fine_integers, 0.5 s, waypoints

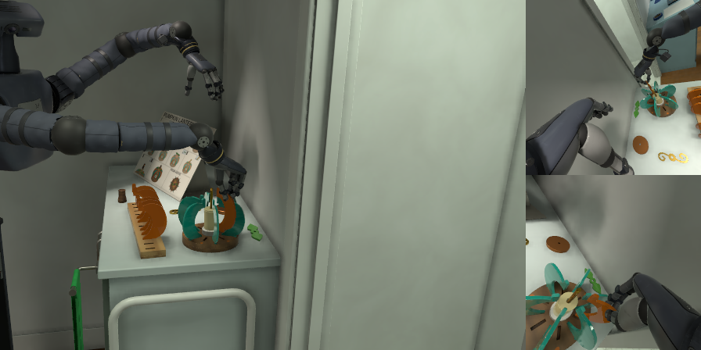R 731 -57 1115, 3 4 -100, 67 74 5, 2, tips 14 37 124, 24 53 126, 6 55 125, -10 43 56, -22 42 51. L 580 220 1361, 1 0 -100, -87 50 -1, 96, tips 15 12 123, 21 -106 124, 4 -106 125, -13 -107 122, -28 -104 102. Base. Camera 961 -1422 1592, -9 95 -28, 99 11 5
73132,-5652,111512,11215,29139,736,151,1440,3731,12429,2350,5299,12577,583,5464,12526,-987,4258,5608,-2166,4154,5072,58028,22011,136107,-15682,27165,-54,9600,1510,1199,12309,2107,-10568,12423,399,-10622,12529,-1252,-10689,12155,-2812,-10440,10220,0,0,0

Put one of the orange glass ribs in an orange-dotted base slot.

73058,-5619,110478,11196,29122,750,0,1590,4907,12064,2200,4637,12392,557,4993,12312,-999,4283,5602,-2092,4071,5115,57944,22051,136148,-15679,27160,-59,9600,1502,1197,12309,2112,-10565,12424,398,-10618,12530,-1257,-10691,12154,-2817,-10436,10223,-2,1,-5
